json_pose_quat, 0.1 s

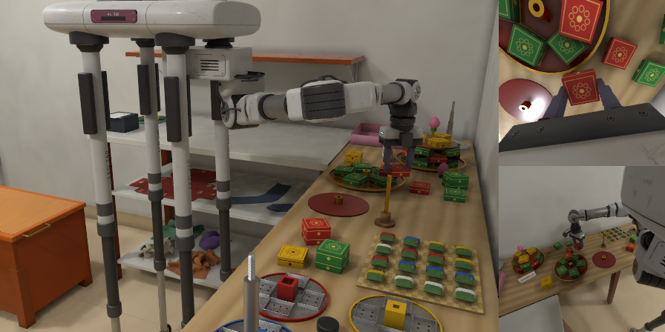R 689 87 86, 1 0 -100, 92 39 1, 54. Base. Camera 654 -1218 479, -29 91 -30, 95 31 1
{"arm": {"position": [0.689, 0.087, 0.086], "rotation": [0.004, 0.554, 0.832, 0.001], "gripper": 0.054}, "base": [0.000, 0.000, 0.000]}

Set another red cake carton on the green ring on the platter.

{"arm": {"position": [0.645, 0.110, 0.101], "rotation": [0.004, 0.597, 0.802, 0.001], "gripper": 0.052}}
